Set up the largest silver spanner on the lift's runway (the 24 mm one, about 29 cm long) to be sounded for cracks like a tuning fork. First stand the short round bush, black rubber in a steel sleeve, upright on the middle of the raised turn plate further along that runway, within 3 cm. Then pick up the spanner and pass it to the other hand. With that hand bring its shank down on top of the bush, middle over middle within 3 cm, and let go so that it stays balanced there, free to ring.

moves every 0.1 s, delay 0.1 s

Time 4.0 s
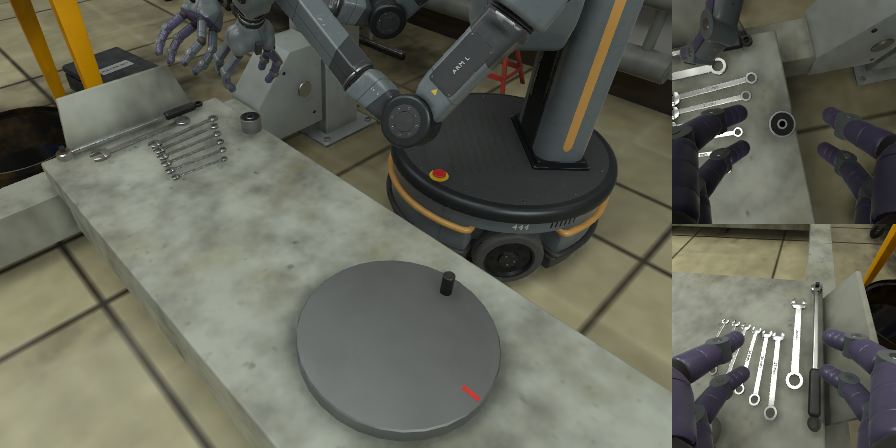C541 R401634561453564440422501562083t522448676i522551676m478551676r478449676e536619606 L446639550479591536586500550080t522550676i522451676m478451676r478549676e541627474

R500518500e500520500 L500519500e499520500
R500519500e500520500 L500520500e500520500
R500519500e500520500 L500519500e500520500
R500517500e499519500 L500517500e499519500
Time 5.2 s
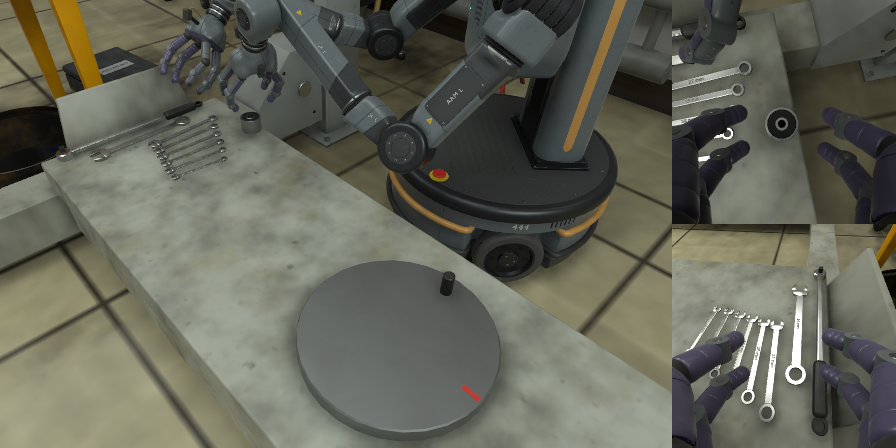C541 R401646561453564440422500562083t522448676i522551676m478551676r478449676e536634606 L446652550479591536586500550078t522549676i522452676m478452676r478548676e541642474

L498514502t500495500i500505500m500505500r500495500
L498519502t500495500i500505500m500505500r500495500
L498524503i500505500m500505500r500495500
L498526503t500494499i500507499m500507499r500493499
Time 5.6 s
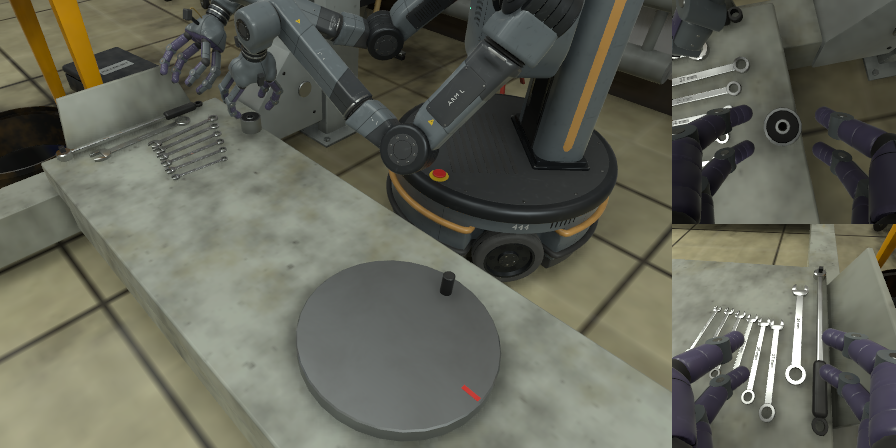C541 R401646561453564440422500562083t522448676i522551676m478551676r478449676e536634606 L445661551479591536586500550063t522541676i522458676m478458676r478542676e543644474

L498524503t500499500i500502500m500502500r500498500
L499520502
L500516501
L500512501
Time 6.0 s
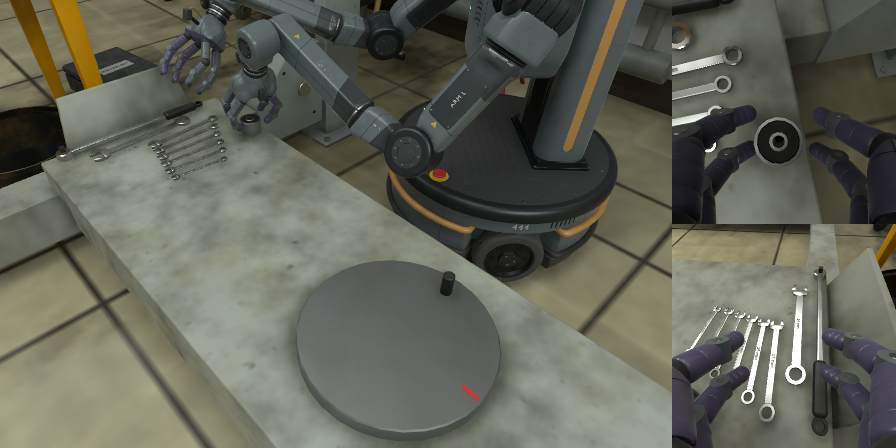C541 R401646561453564440422500562083t522448676i522551676m478551676r478449676e536634606 L444669552479591536586500550059t522539676i522461676m478460676r478539676e545645475

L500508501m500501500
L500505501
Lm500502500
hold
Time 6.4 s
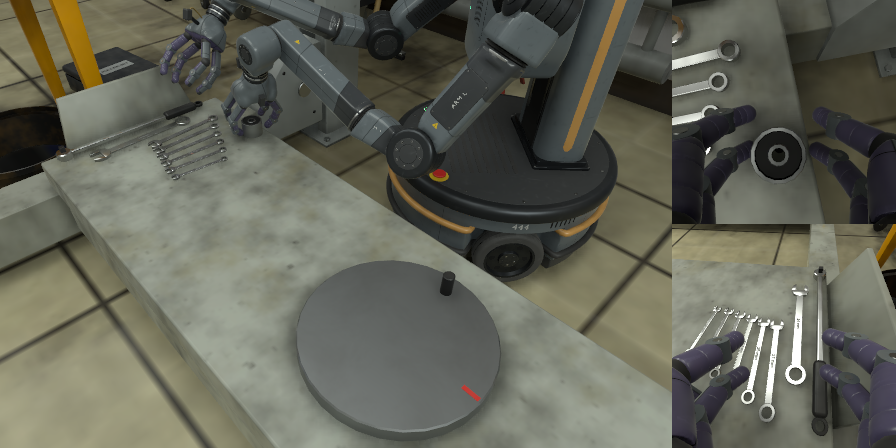C541 R401646561453564440422500562083t522448676i522551676m478551676r478449676e536634606 L444672552479591536586500550060t522539676i522460676m478459676r478540676e546646474

Lm500502500
L500502500
L500501500m500503500
L500497500
L500491500
L500481499m500500499
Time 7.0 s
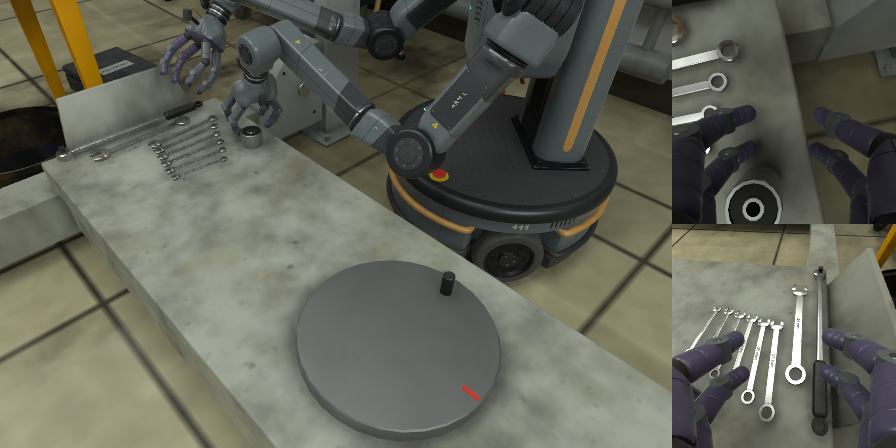C541 R401646561453564440422500562083t522448676i522551676m478551676r478449676e536634606 L444672552479591536586500550060t522539676i522460676m478461676r478540676e546646475

L500474496t500504500i500496500m500495500r500504500
L501473489t500506500i500494500m500492500r500506500
L503478480
L505487472
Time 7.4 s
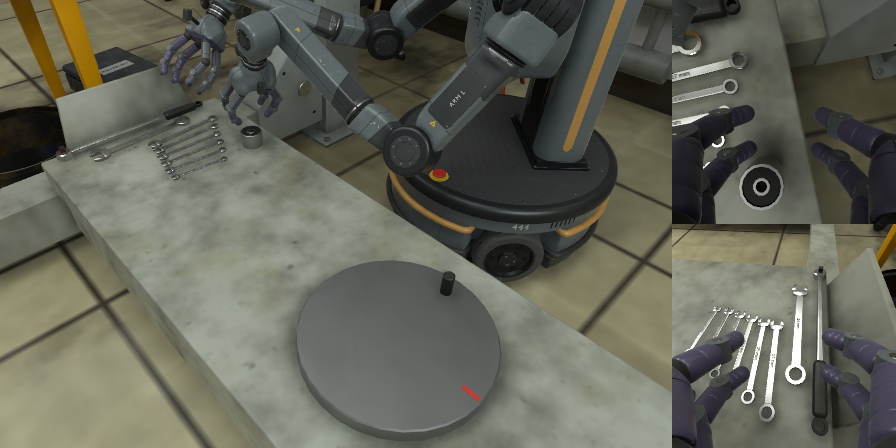C541 R401646561453564440422501562083t522448676i522551676m478551676r478449676e536634606 L445662550479591536586500550066t522543676i522457676m478458676r478543676e544644474

L506497468e508502478
L505508470
L503515477
L502521488
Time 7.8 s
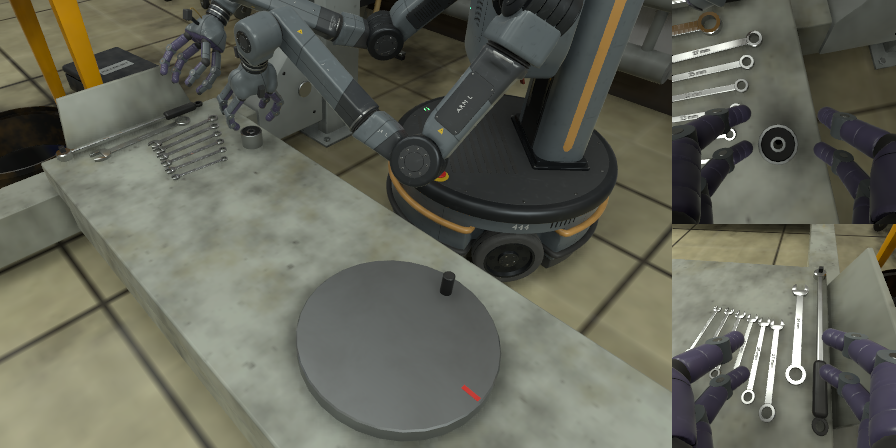C541 R401646561453564440422501562083t522448676i522551676m478551676r478449676e536634606 L447661536479591537586500550071t522545676i522455676m478454676r478545676e549646464

L500524495t500496500i500504500m500504500r500496500
L500521499i500505499m500505499r500495499
L500516500t500489498i500516497m500516498r500484497
L500510500t500497500i500503500m500503500r500497500
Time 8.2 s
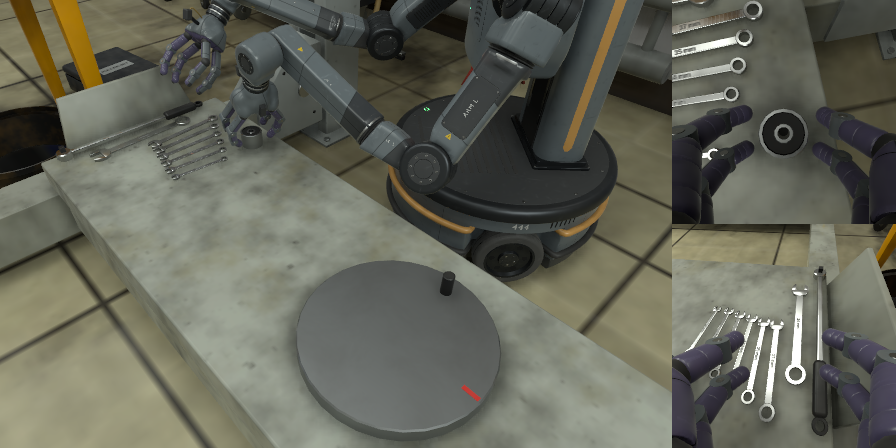C541 R401646561453564440422500562083t522448676i522551676m478551676r478449676e536634606 L447669534479591537587500550065t522542676i522458676m478457676r478542676e551647463

L500506500t500501500i500498501m500498501r500502501
hold
Lr500504501
Lm500497501r500504501
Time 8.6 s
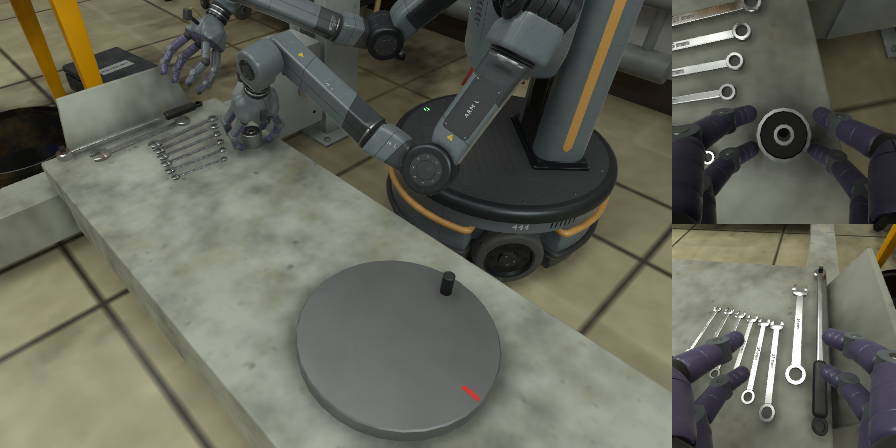C541 R401646561453564440422500562083t522448676i522551676m478551676r478449676e536634606 L447672534479591536586500550061t522540676i522460676m478461676r478539676e552648463

Lm500496501
Lt500496500i500504500m500503500r500497500
Lt500488500i500512500m500512500r500488500
Li500512500
Lt500488500i500512500m500512500r500488500
Lt500498499i500504499m500504499r500496499
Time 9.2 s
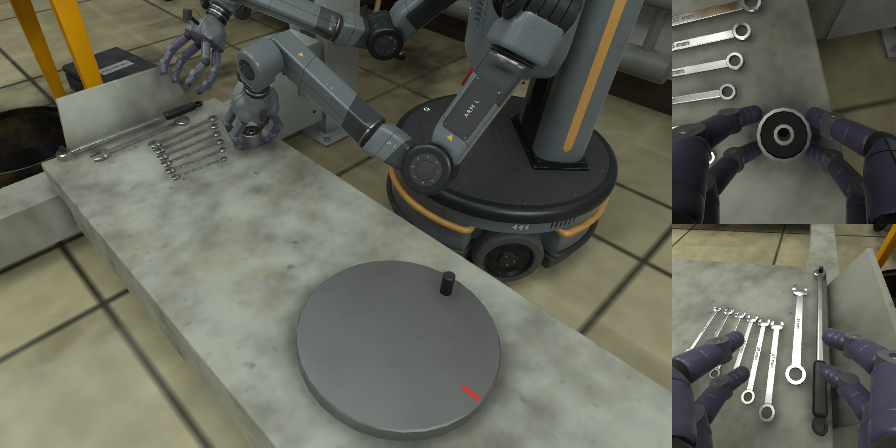C541 R401646561453564440422500562083t522448676i522551676m478551676r478449676e536634606 L447672534479591536586500550042t522530676i522469676m478469676r478531676e552648463

Lt500491497i500515495m500515495r500485495
Lt500482493i500527489m500527490r500473490
Lt500478492i500531487m500531488r500468487
Rt500504500i500496500m500496500r500504500
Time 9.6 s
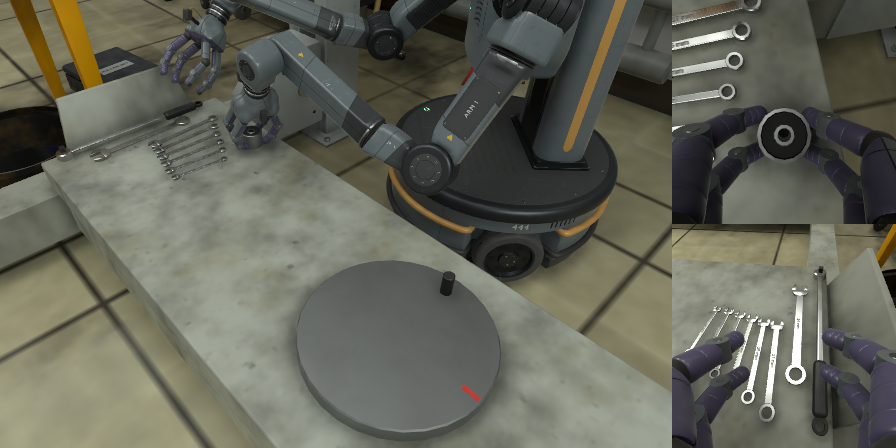C541 R401646561453564440422500562083t522448676i522551676m478551676r478449676e536634606 L447672534479591536586500550033t522526675i522474675m478473675r478527675e552648463

Rt500512500i500488500m500488500r500512500 L501498500t500481493
Rt500512500i500488500m500488500r500512500 L501494498r500471488
Rt500512500i500488500m500488500r500512500 L504489492500498500500t500487496i500521493m500521493r500479493
Rt500512500i500488500m500488500r500512500 L508487484500496500500t500488496i500519493m500519493r500481493
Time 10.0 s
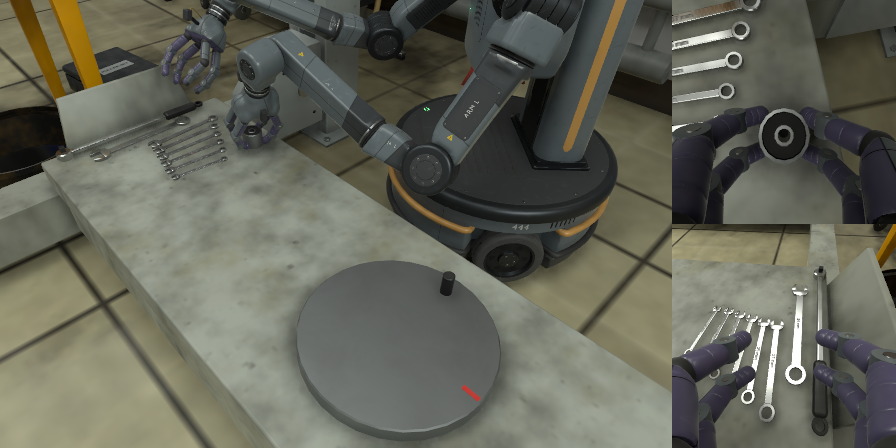C541 R401646561453564440422501562064t522459676i522542676m478542676r478458676e536634606 L448671533479591536586500550031t522525675i522474675m478474675r478526675e552648463

Rt500503499i500496499m500496499r500504499 L514489472500493500500
Rt500510497i500485496m500485496r500515496 L519492463500491500500t500485495i500522492m500522492r500477492
Rt500502500i500498500m500498500r500502500 L523494456500490500500t500483493i500526490m500526490r500473489
Rt500509499i500488498m500488498r500512498 L525495453500489500500t500481493i500529489m500529489r500470488
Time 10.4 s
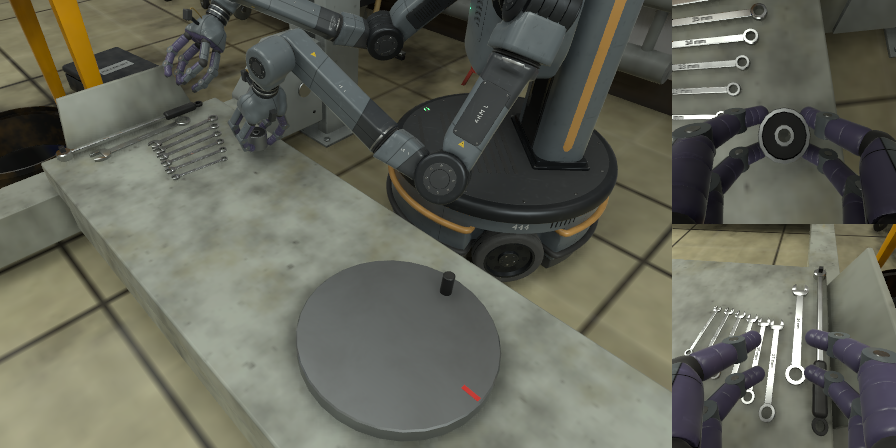C541 R401646561453564440422501562043t522468675i522530675m478530675r478470675e536634606 L454667522475591534581500559032t522526675i522474675m478474675r478526675e560650457

Rt500500502i500502502m500502502r500498502 L525496452500489500500
Rt500504499i500493499m500493499r500507499 L524496452500489499500
Rt500498501i500504502m500504502r500496502 L524496452499489499500
L525496452499489499500
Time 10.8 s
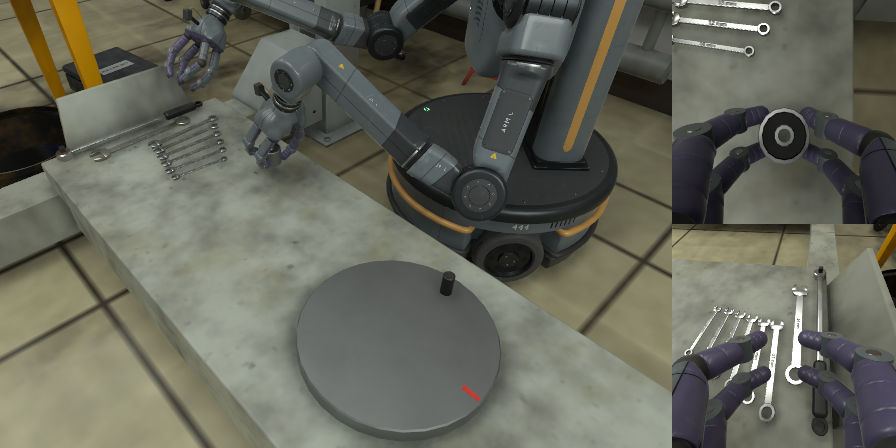C541 R401646561453564440422501562030t522474675i522523675m478523675r478477675e536634606 L466664498469590529568500573031t522525675i522475675m478474675r478526675e580652446

Ri500505501m500505501r500495501 L525496452500489499500
Rt500499500 L524496452500488499500
L524496451499488500500
L525496451499489500500
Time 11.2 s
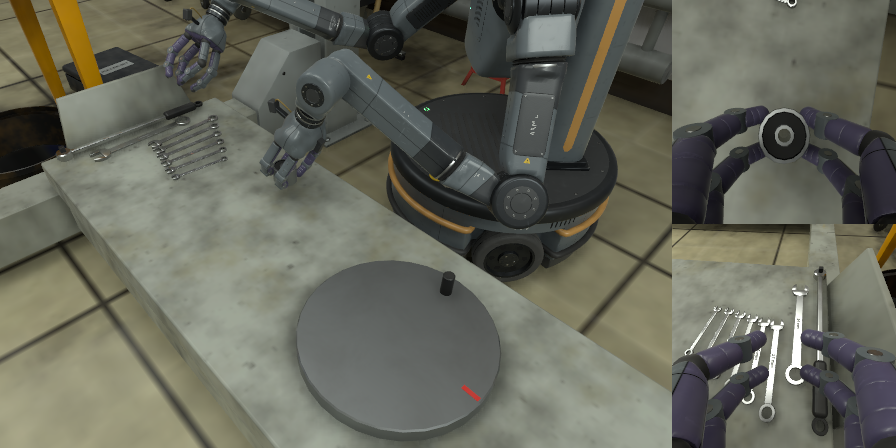C541 R401646561453564440422501562036t522473676i522528676m478528676r478472676e536634606 L475663479465590525556499583031t522525675i522475675m478474675r478526675e593651443

L525496452499489499500
L525497452499488499500
R499501499 L525497452499488499500
R498501498500501500500 L524496452500489499500e525497505
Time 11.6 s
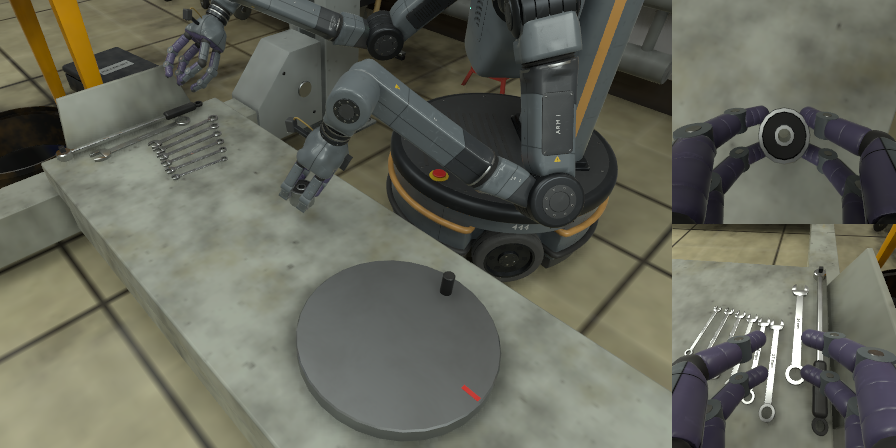C541 R401646561453564440422501562037t522472676i522528676m478528676r478472676e536634606 L486661457461590518541500591031t522525675i522475675m478474675r478526675e608651443

R496501497501501499500 L524496452500489499500
R494502496501501499500 L525497451499488499500
R492503496501502500500 L525497452499488500500
R491503495501502500500 L525497452499488500500
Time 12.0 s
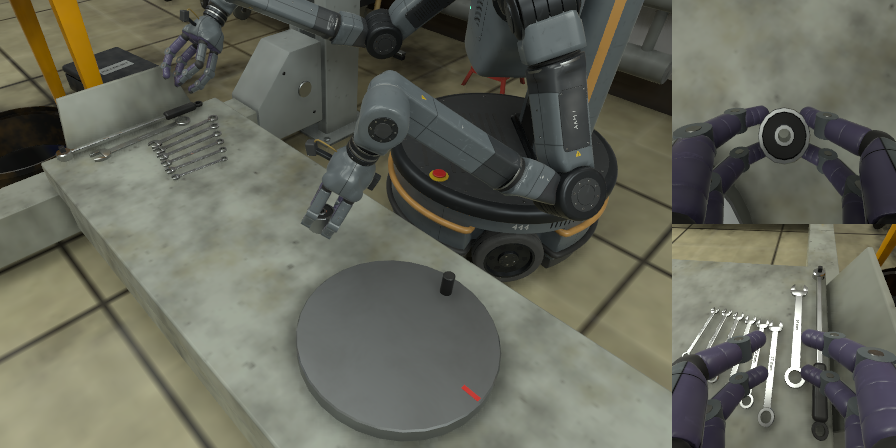C541 R398647560452565441423501563037t522472676i522528676m478528676r478472676e534632604 L499659433459591510523500597031t522525675i522475675m478474675r478526675e620650448

R491502494501502499500 L524498452500488499500
R491503494501502499500 L524500452500489499500
R491504494501502500500 L524500452499489499500e509498502
R491502495501502500500 L525500452499488499500e508497500
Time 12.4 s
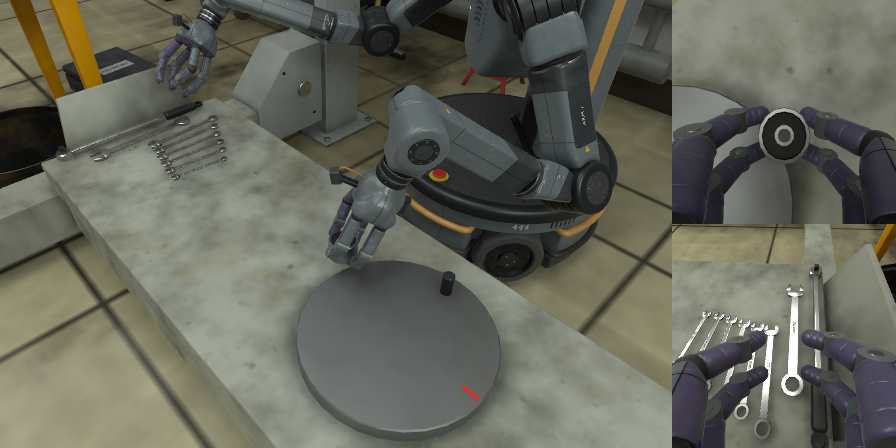C541 R395649558452567443424501565037t522472676i522528676m478528676r478472676e532630602 L508659414458591504508499600031t522525675i522475675m478474675r478526675e623650451

R491503495501502499500 L524500452499488500500e504499500
R491503494501502500500 L524500452499489500500e502499499
R491503494501502500500 L523500455499489500500e501498497
R491503494501502500500 L521501458499490500500
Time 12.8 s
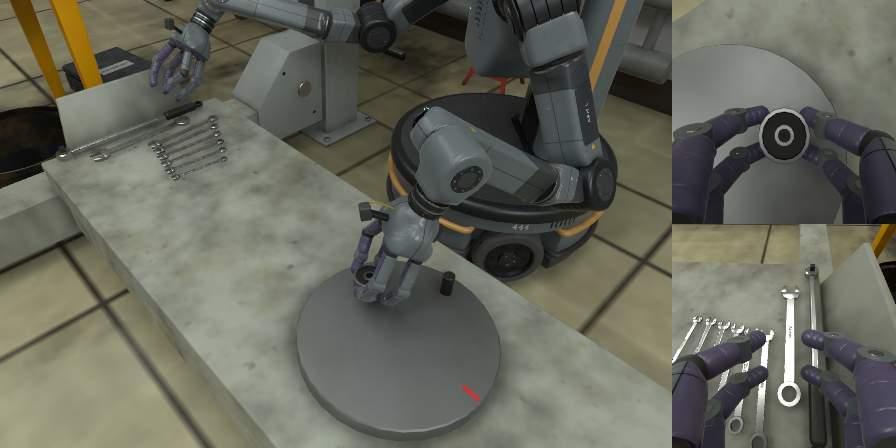C541 R390650555451568445426500567037t522472676i522528676m478528676r478472676e529627600 L520659393458591496490500600031t522525675i522475675m478474675r478526675e625649451

R491503494501502500500 L517504467500492500500
R491503495501502499500 L512506478500494499500
R492502495501502499500 L506507489
R493502495 L502508496499499500500
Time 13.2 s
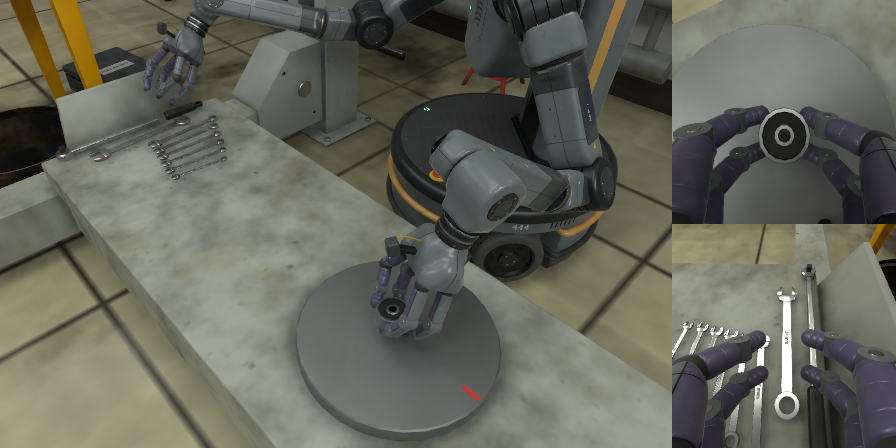C541 R386652552450569448428500570037t522472676i522528676m478528676r478472676e525621597 L528661377459591491478499597031t522525675i522475675m478474675r478526675e625649450

R495502497500501500500 L501507499
R497501499500501500500 L500504500
hold
hold
